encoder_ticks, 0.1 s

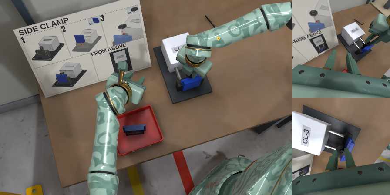R joints 106 17 -114 85 -103 83 -59, 515 -79 123, 0 -1 -100, -99 -17 0, 20. L joints 96 39 -95 84 -80 50 -48, 604 94 202, 26 -66 -70, -93 -37 0, 30. Torso joints 330. Base. Camera 271 345 1273, 23 -20 -95, -67 -74 0
3257,2245,751,3016,873,2995,1372,20,3137,2491,964,3006,1141,2618,1507,30,330,0,0,2048

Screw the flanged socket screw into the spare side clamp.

3268,2243,735,3016,896,2979,1024,20,3137,2491,964,3006,1141,2618,1507,30,330,0,0,2048
